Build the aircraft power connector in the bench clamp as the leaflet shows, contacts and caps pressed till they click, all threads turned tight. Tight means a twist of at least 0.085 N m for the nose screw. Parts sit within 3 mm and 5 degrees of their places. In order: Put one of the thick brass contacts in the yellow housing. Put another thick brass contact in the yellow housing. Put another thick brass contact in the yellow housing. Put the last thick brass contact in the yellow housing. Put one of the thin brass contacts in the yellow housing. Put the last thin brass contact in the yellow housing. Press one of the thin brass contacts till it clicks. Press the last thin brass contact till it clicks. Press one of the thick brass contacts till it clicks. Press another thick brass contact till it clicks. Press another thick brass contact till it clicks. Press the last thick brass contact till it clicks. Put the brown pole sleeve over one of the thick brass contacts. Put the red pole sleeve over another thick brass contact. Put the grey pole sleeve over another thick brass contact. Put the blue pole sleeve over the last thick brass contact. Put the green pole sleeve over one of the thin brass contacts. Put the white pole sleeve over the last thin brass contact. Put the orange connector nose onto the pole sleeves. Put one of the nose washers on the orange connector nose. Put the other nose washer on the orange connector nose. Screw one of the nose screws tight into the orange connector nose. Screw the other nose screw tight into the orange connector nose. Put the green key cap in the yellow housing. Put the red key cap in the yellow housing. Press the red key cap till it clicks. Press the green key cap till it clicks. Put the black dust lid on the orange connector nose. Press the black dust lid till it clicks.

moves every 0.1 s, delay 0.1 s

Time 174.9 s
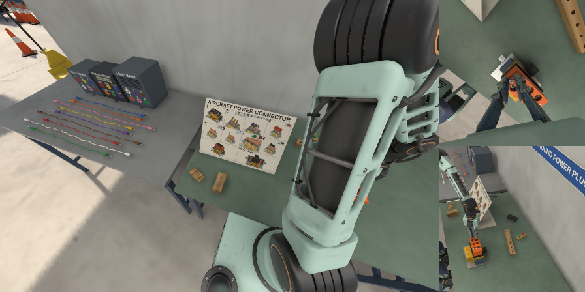C554 R613638306503600500567498574017e543513295

R500500500499447500500e511491482
R500499500499446500500
R500499500499447500500
R500500500499447500500
R500500500499447500500
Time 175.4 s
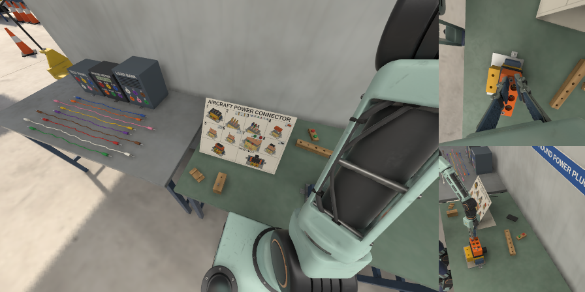C554 R613637306502600500473500596017e550508285

R500500500499446500500
R500500500499447500500
R500500500499447500500e506497492
R500500500499446500500
R500500500499447500500
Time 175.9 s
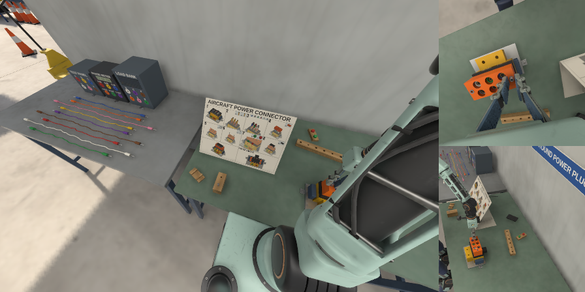C554 R613637306503600500405502530017e555506278

R500500499499447500500
R500500500499446500500
R500500500499447500500
R500500500499450500500
R500500500500469500500
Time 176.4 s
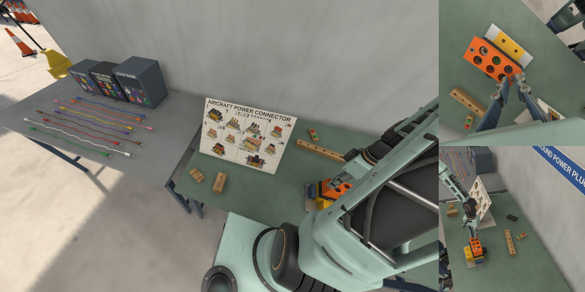C554 R613637306503600500423502436017e559505274

R500500500500489500500
R499500500500498500500
hold
R500500500
R500500500500501500483
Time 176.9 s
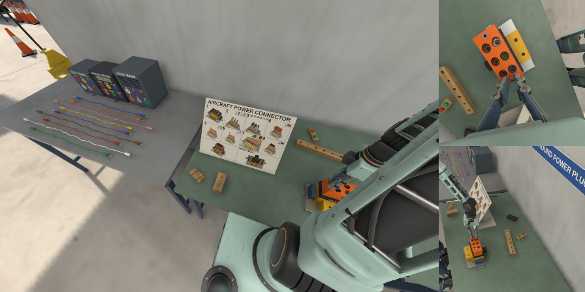C554 R613637306503600500445502417017e560505273

hold
hold
hold
hold
hold
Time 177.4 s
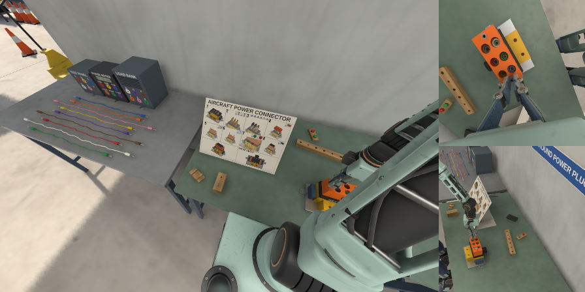C554 R613637306502600500444501417009e560505273

R501500501500501500500
R500499500500507500500
R500499500501517500500
R500499500501532500500e494500505
R500499500501545500500
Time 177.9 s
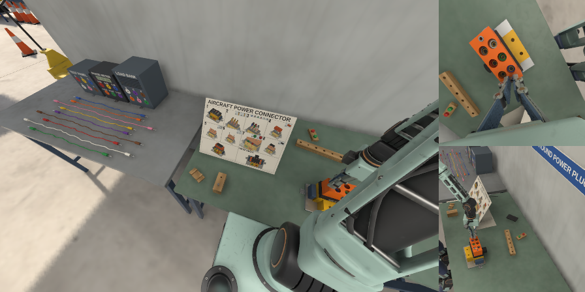C554 R613637306502600500434502425008e559505273

R500499500501551500500
R500499500501552500500
R500499500501552500500
R500499500501552499500
R500499500501553499500e490502509
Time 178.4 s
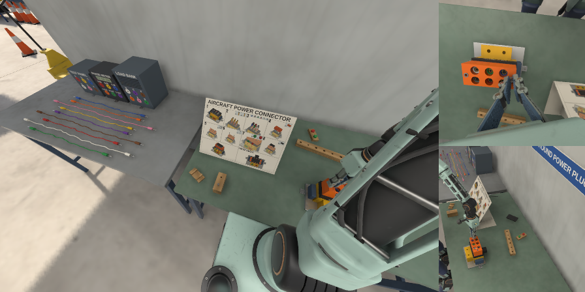C554 R613637306502600500400502506008e556506277

R500499500501553500500
R500499500501552500500
R500499500501552500500
R500499500502552500500e489504513
R500499500502552500500
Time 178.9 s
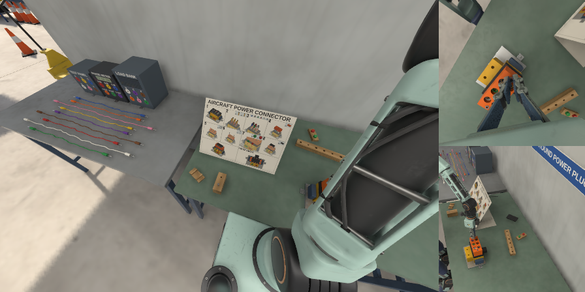C554 R613637306502600500449502586008e552507283

R500499500501553500500
R500499501501552500500
R500499501501552500500
R500499501501552500500e485511520
R500499501501553500500
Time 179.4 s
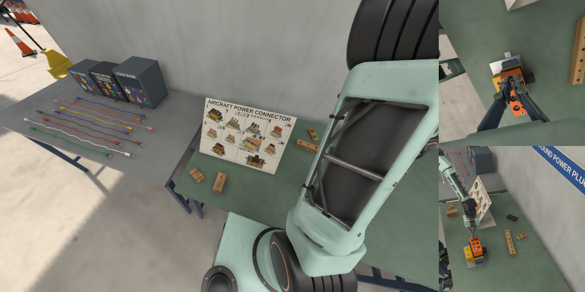C554 R613638306502600500543499590008e545511291

R500499501502552500500
R500499501502552499500
R500499501501552499500e484518524
R500499501501553500500
R500499501501553500500
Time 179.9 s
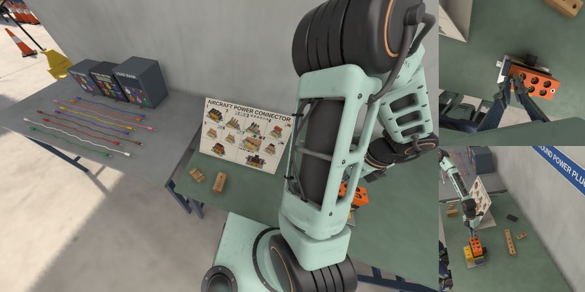C554 R613638306503600500599497515008e538519303

R500499501501552500500
R500499501501552500500e488524521
R500498501502552500500
R501498502502553500500
R501498502501553500500
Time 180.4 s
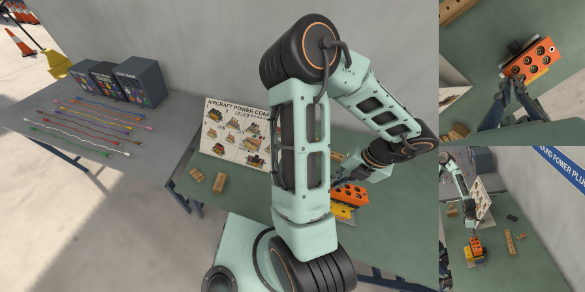C554 R613637306502600500567498426008e532531315

R501498502501549500500
R501498502501531500500e496514510
hold
hold
hold
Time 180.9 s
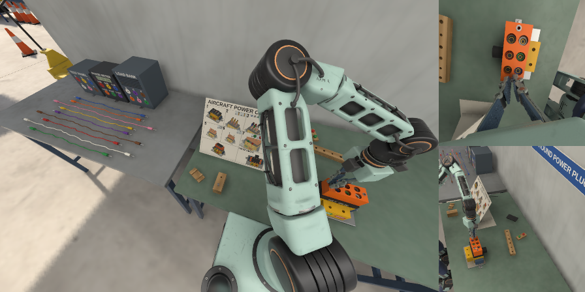C554 R613638306502600499507499400008e529540321

R501498501501500499510
R501498501501500499508
hold
R501499499500499500500
R501499498500487500500
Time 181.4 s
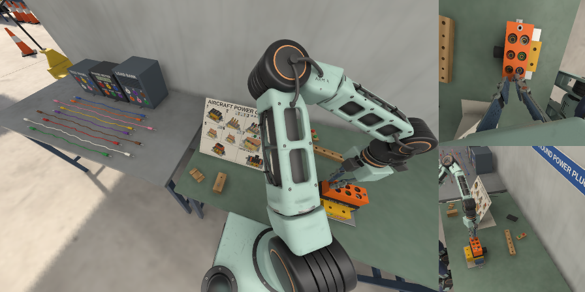C554 R613637306503600500506500400016e529540321

R499500499499466500500
R499501499498451500500
R499501499498447500500
R500500499499446500500e508478482
R500500499499446500500
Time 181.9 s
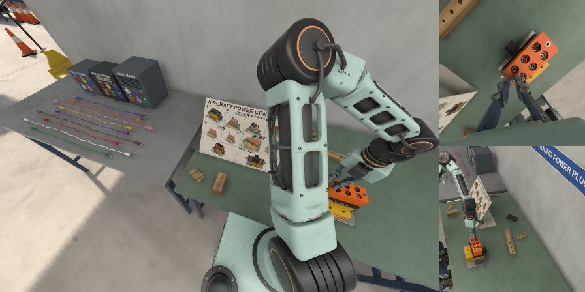C554 R613637306503600500571498430016e531531315

R500500500499447499500
R500499500499447499500
R499499499499446500500
R500500499498447500500
R500500500499447500500
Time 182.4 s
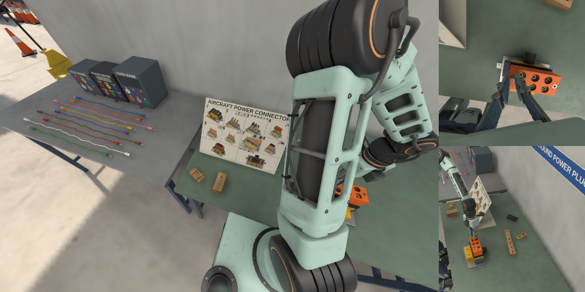C554 R613637306503600500597497522016e537519303

R500500501499446500500e513485479
R500500500499446500500
R500500500499447499500
R500500499499447500500
R499500499499446500500
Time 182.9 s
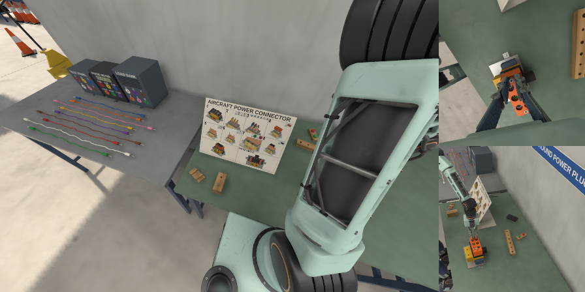C554 R613637306503600500533499594016e545511291

R500500500499447500500
R500499500499447500500e510494487
R500499500499447500500
R500500500499446500500
R500500499499446500500
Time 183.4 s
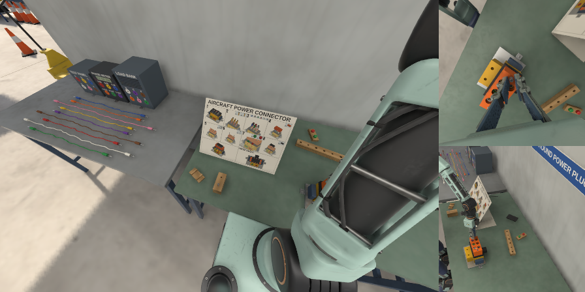C554 R613637306502600500439501579016e552507282

R500500500499446500500
R500500500499446500500
R500500500499447500500
R500500500499446499500
R500500500499446499500
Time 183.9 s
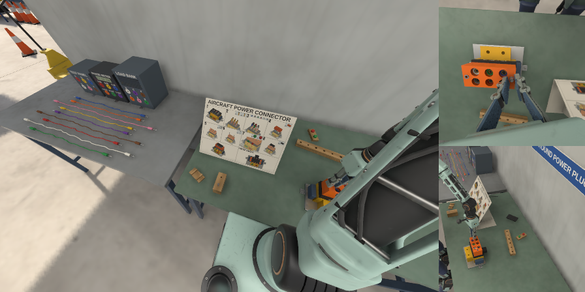C554 R613637306502600500400502490016e557505276

R500500500499447500500
R500500500499447500500e504500496
R500500500499458500500
R499500500499479500500
hold
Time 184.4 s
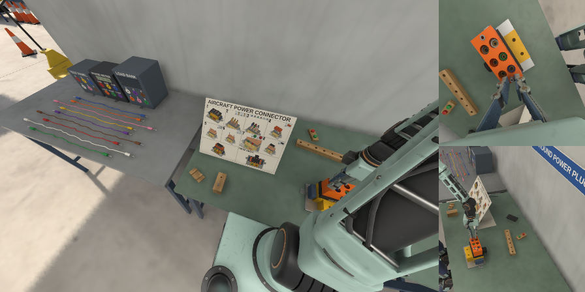C554 R613637306503600500443502418016e559505273

hold
R500500500500501500484
hold
hold
hold
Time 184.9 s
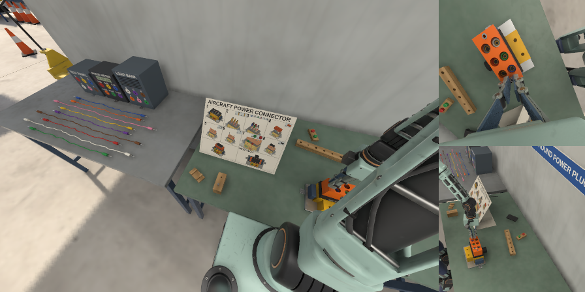C554 R613637306503600500444502417009e559505273

hold
hold
R500500500500501500500
R500500499500508500500
R500500499501517500500
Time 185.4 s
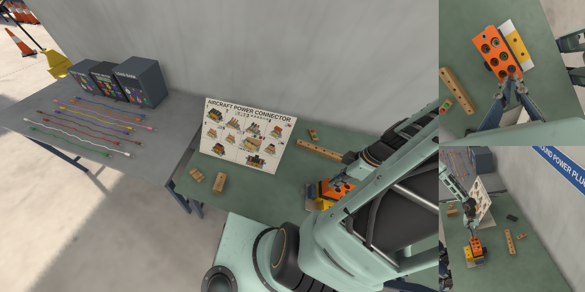C554 R613637306503600500442502418008e559505273

R500500499501532500500
R500500499501545500500
R500500499501551500500
R500500499501552500500
R500500499501553500500e492502510
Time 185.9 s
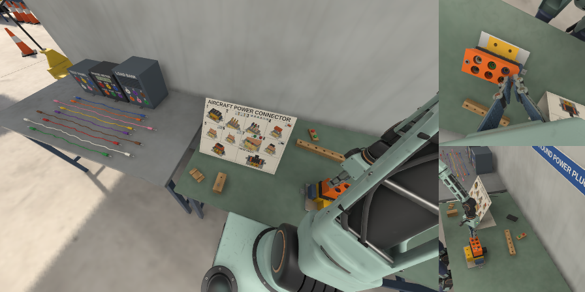C554 R613637306503600500403503477008e557505275

R500500499501553500500
R500500499501552500500
R500500499501552500500
R500499500501553500500
R500499500501552500500e490504513
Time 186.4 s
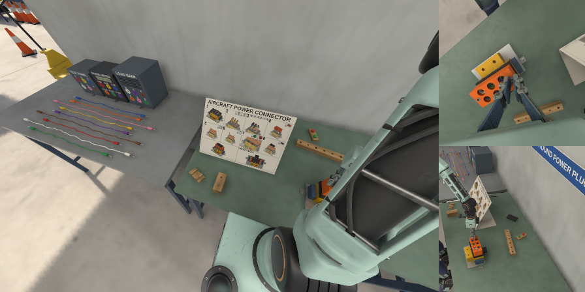C554 R613637306503600500427502568008e554506280

R500499500501552500500
R500499500502552500500
R500499500502553500500e488507515
R500499500501553500500
R500499500501552500500
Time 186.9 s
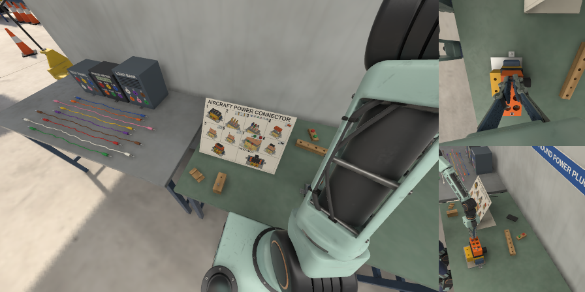C554 R613637306502600500516499599008e548509287

R500499500501552500500
R500499500501552500500
R500499501501552500500e485515523
R500499501501552500500
R500499501501552499500
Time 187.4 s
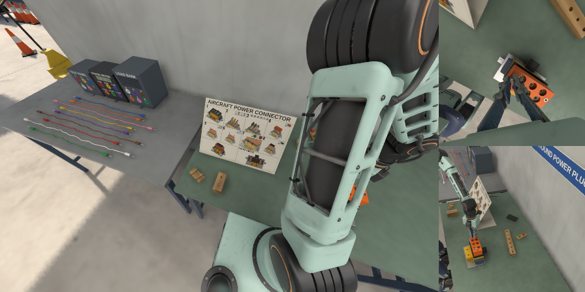C554 R613637306502600500591498542008e541515298

R500499501501552499500
R501499501501552500500e487521523
R501499501501552500500
R501499501501553500500
R501499501502553499500
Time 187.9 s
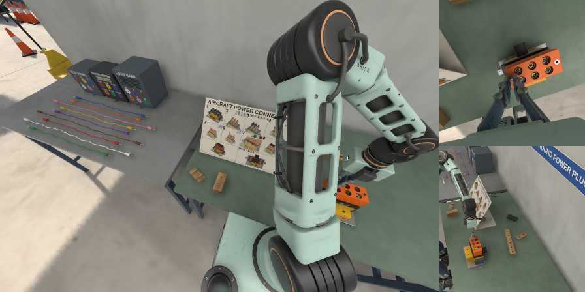C554 R613637306502600500586498448008e534526310

R501499501502552499500e490524519
R501499501501552500500
R501499501501549500500
R501499501501530500500
R501498501501511500500
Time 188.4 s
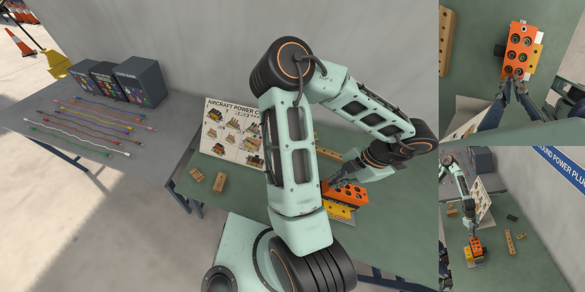C554 R613637306503600500511500401008e529538320

hold
hold
R501498501500499500510
R501498501500499500508
hold
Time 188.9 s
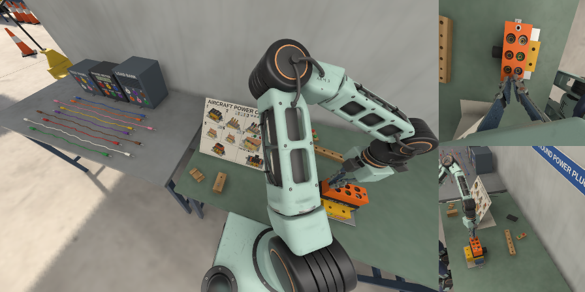C554 R613637306502600500506500400008e529540321

hold
hold
hold
R500500500
hold
